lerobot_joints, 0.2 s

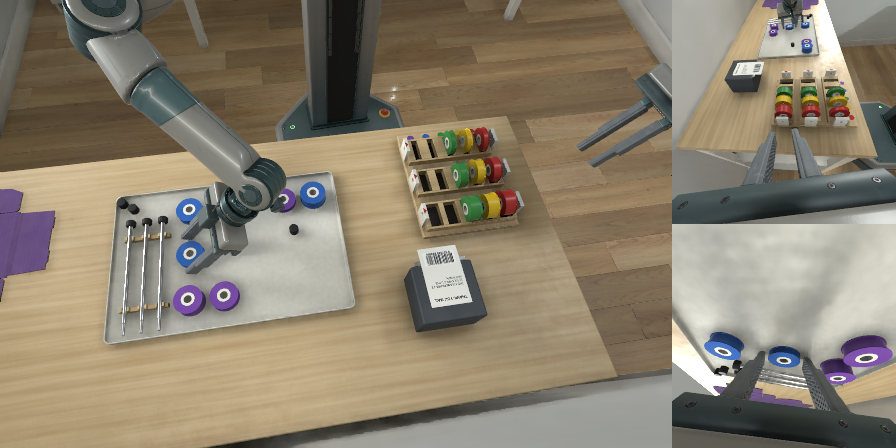R joints 96 40 -121 87 -115 93 -44, 671 -482 23, 4 -67 -74, 100 7 -1, 67. L joints 93 57 -92 79 -51 71 -68, 682 314 166, 9 -66 -74, -99 -12 -1, 28. Torso joints 654. Base. Camera 1021 -265 786, -42 10 -90, 20 98 2
{"right_j1.pos": 95.5, "right_j2.pos": 40.4, "right_j3.pos": -120.7, "right_j4.pos": 86.8, "right_j5.pos": -114.7, "right_j6.pos": 92.9, "right_j7.pos": -43.6, "right_grip.pos": 52, "left_j1.pos": 92.8, "left_j2.pos": 57.0, "left_j3.pos": -92.4, "left_j4.pos": 79.2, "left_j5.pos": -50.6, "left_j6.pos": 70.8, "left_j7.pos": -67.6, "left_grip.pos": 22, "t1.pos": 653.5, "forward.pos": 0.0, "left.pos": 0.0, "turn_left.pos": 0.0}

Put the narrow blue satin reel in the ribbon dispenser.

{"right_j1.pos": 95.5, "right_j2.pos": 40.3, "right_j3.pos": -120.7, "right_j4.pos": 86.6, "right_j5.pos": -114.7, "right_j6.pos": 92.9, "right_j7.pos": -43.8, "right_grip.pos": 35, "left_j1.pos": 92.8, "left_j2.pos": 57.0, "left_j3.pos": -92.4, "left_j4.pos": 79.2, "left_j5.pos": -50.6, "left_j6.pos": 70.8, "left_j7.pos": -67.6, "left_grip.pos": 22, "t1.pos": 653.5, "forward.pos": 0.0, "left.pos": 0.0, "turn_left.pos": 0.0}
